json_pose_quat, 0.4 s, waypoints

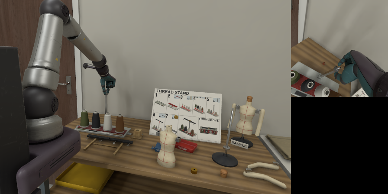R 653 48 239, 4 0 -100, 100 1 4, 13, tips 15 27 123, 15 67 125, 7 43 66, -10 42 60, -21 39 54. Base. Camera -409 -461 507, 94 23 -24, 24 -97 5
{"arm": {"position": [0.653, 0.048, 0.239], "rotation": [0.013, 0.704, 0.710, 0.014], "gripper": 0.013, "thumb": [0.015, 0.027, 0.123], "index": [0.015, 0.067, 0.125], "middle": [0.007, 0.043, 0.066], "ring": [-0.010, 0.042, 0.060], "little": [-0.021, 0.039, 0.054]}, "base": [0.000, 0.000, 0.000]}

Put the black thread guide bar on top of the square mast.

{"arm": {"position": [0.653, 0.047, 0.286], "rotation": [0.012, 0.704, 0.710, 0.013], "gripper": 0.014, "thumb": [0.015, 0.026, 0.124], "index": [0.015, 0.066, 0.125], "middle": [0.007, 0.043, 0.072], "ring": [-0.010, 0.040, 0.066], "little": [-0.021, 0.039, 0.058]}}
